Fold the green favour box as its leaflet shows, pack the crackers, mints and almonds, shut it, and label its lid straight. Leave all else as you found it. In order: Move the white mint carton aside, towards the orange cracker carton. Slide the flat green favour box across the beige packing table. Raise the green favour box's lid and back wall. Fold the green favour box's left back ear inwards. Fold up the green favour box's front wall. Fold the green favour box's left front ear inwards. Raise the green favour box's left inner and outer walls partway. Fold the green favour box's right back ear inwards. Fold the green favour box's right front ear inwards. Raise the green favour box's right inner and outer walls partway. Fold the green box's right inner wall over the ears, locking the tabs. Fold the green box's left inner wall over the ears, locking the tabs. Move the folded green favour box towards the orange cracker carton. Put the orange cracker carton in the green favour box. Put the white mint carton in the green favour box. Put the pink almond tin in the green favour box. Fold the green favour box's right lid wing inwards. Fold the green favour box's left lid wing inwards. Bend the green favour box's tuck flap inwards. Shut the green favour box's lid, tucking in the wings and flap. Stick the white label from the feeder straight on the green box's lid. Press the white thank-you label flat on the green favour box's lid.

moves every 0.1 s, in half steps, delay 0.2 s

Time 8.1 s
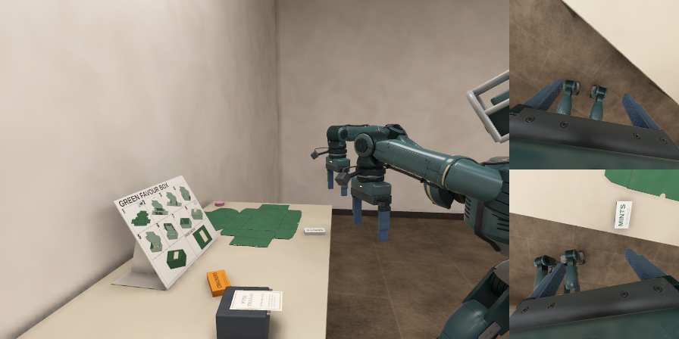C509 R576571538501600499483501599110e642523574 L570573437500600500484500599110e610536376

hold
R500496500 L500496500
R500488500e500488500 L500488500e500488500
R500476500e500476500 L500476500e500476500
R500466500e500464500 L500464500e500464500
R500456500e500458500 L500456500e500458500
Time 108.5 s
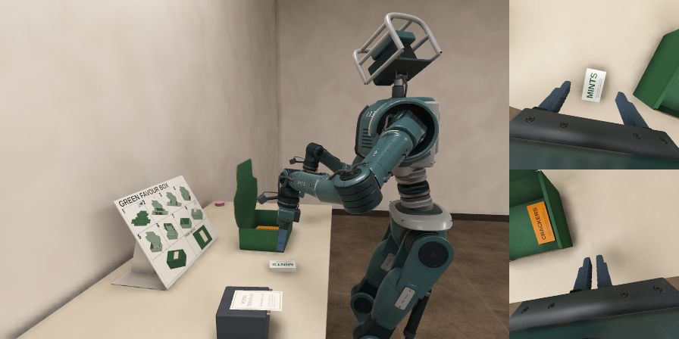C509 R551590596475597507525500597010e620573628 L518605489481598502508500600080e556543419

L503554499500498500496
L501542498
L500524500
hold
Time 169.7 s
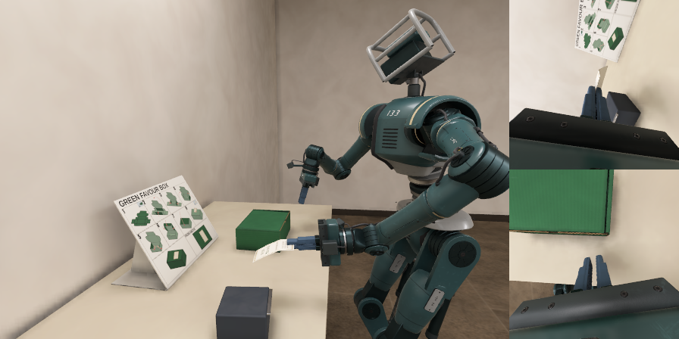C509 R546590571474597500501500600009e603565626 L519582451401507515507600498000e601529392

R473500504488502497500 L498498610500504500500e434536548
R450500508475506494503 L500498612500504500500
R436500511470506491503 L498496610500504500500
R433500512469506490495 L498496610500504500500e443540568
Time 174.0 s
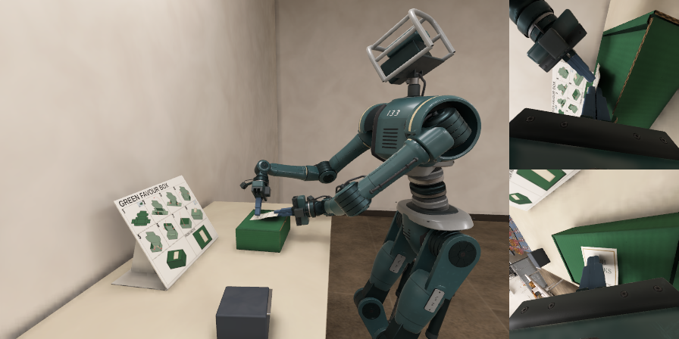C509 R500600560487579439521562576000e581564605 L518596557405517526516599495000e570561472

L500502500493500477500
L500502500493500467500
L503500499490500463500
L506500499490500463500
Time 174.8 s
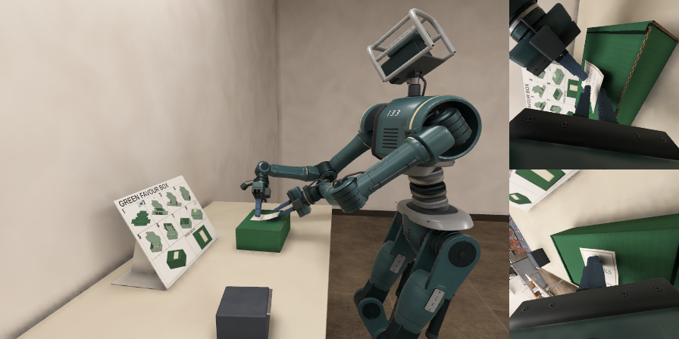C509 R500600560487578439521562576000e581565605 L521596557419553523551585485014e566556469

L515494495505510482500
L491490504516520486496
L478488505521526490500
L474486507520526491495
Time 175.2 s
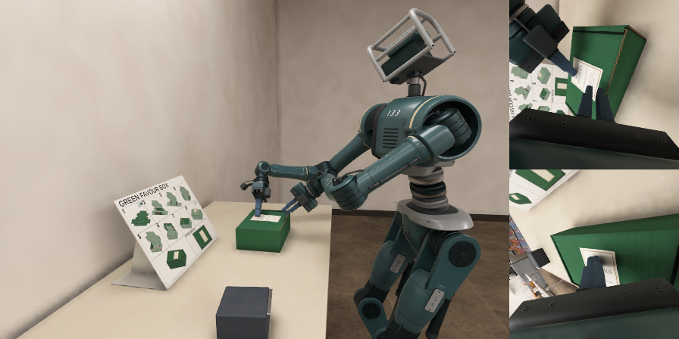C509 R500600560487578439521562576000e581564605 L527594555428564525562576482008e565555466

L455494512516520494500
L437508517512514496500
L430522517507508497500
L435530516
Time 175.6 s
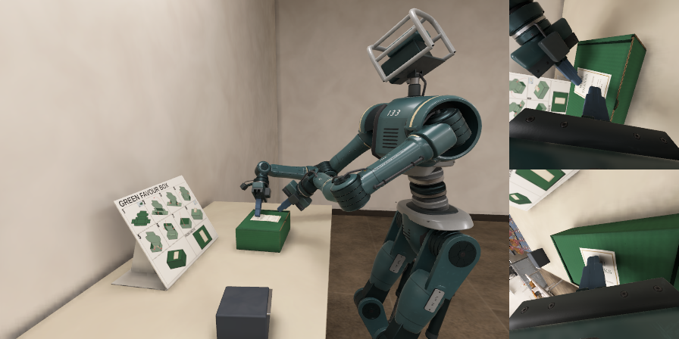C509 R500600560487578439521562576000e581564605 L519592557438564546564575482000e563551457

L458532511
L480530506
L493520503
L497510501
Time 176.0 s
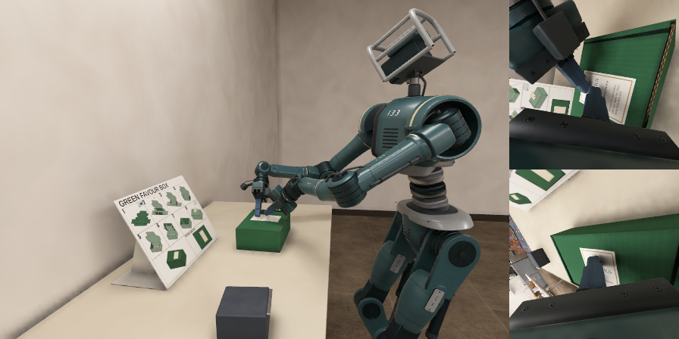C509 R500600560487578439521562576000e581564605 L508598560440563549564575482000e563551462

hold
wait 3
R500512500 L504508498
R497510501 L517510496
R492510502 L529510492
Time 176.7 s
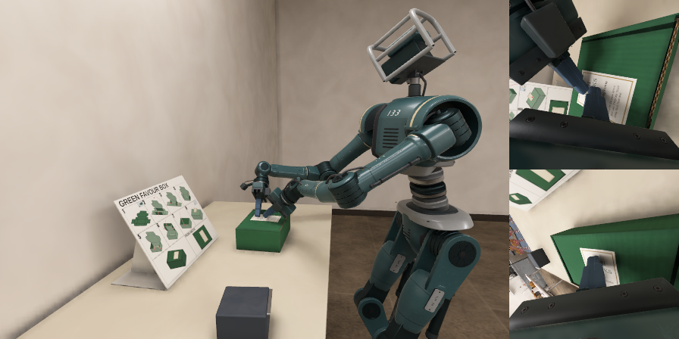C509 R500600560487578439521562576000e581564605 L508599560440563549564575482000e563552462

R489510502 L537514490
R486510503502500501500 L537514490
R486508503 L534510491
R485508505 L535512489
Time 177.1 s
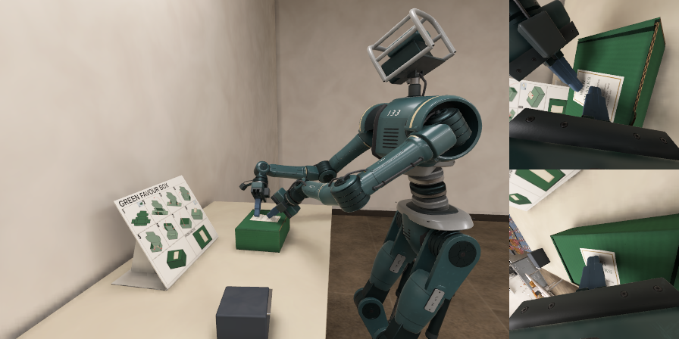C509 R499600560488578439521562576000e580563604 L514599559439562549563576482000e564554459

R487508506 L535512489
R490508505 L529512492
L518510495
hold
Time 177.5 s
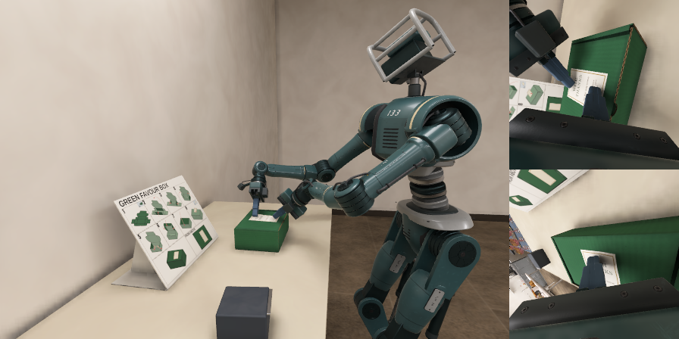C509 R497600561488578439520562576000e578562603 L519599557439562549562576482000e566556456

hold
L506510499
R499490509502502501510 L509494496
R506460516502502501507 L515468491
R523446534500502500511 L512450477499500497514
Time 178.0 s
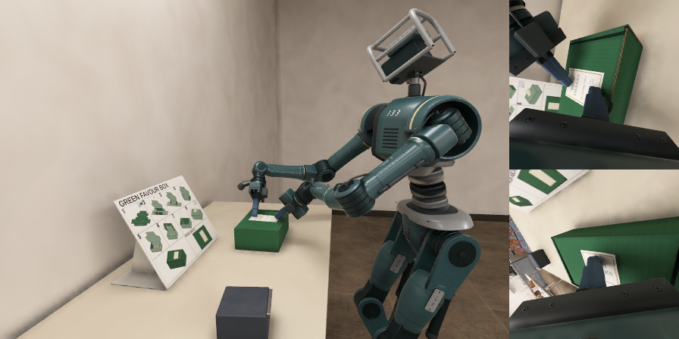C509 R497600561488578439520562576000e578562603 L520599557439562549563576482000e566556456

R546456555500500500500 L504452460
R560478574500500500519 L498468447500500500525
R564486579 L495476445
R565486577498500499515 L497480446500500500520
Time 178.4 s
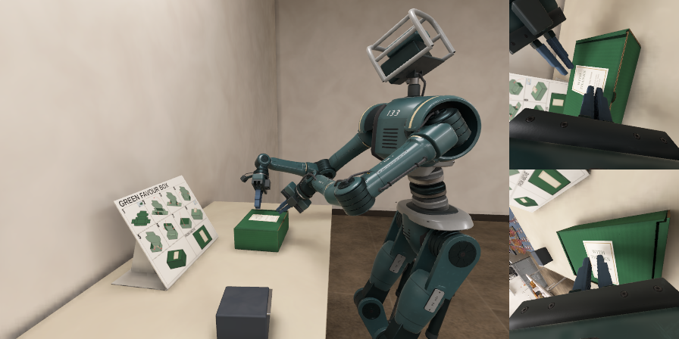C509 R504591570487579440521561576019e585563613 L522591550440564549564574482013e565552447

R565486577 L495480445
R562486577501498498515 L495482445500500500515
R562486577 L495482445
R563486576501500498513 L495480445500500500514e510472447
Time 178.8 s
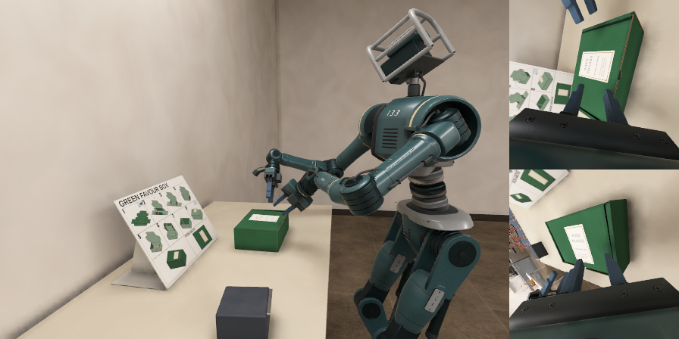C509 R516588584486578439521562576038e596564623 L521587540440563549564575482037e566549439

R561486572 L495480445
R544490554 L496486457
R521496527 L498494477
hold
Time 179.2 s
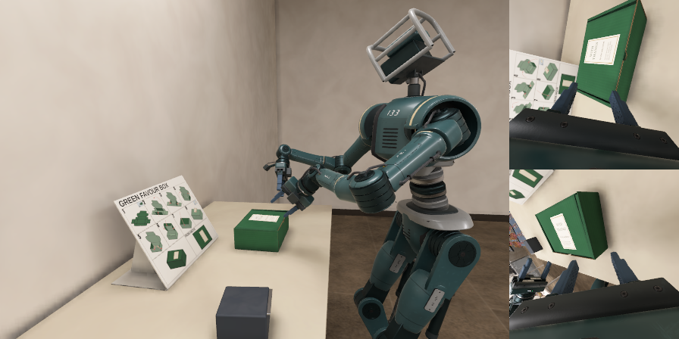C509 R530584602487579440521561576060e611560634 L520582527440563549564575482060e569543426

hold
hold
hold
hold
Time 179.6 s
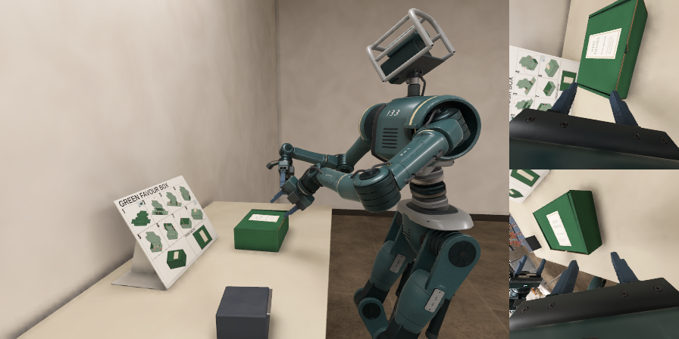C509 R531584603487579440521561576060e611560635 L520582526440563549564575482060e569543425

hold
hold
hold
hold
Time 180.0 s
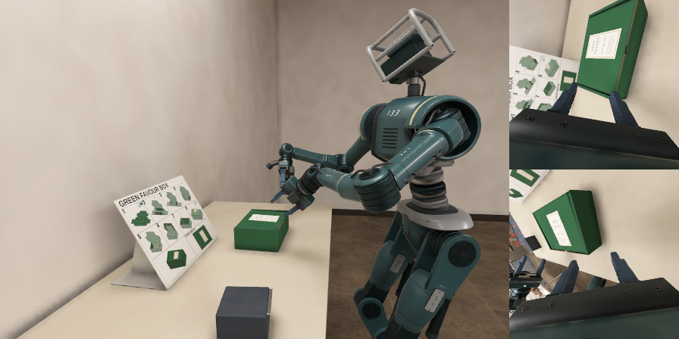C509 R531584603487579440521561576060e611560634 L520582526440563549564575482060e569543425

hold
hold
hold
hold
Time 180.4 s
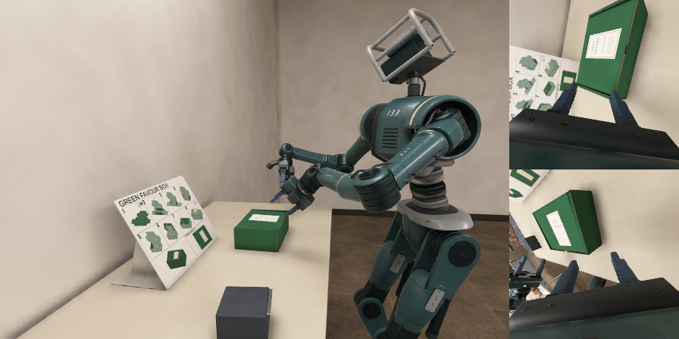C509 R531584603487579440521561576060e611560634 L520582526440563549564575482060e569543425

done
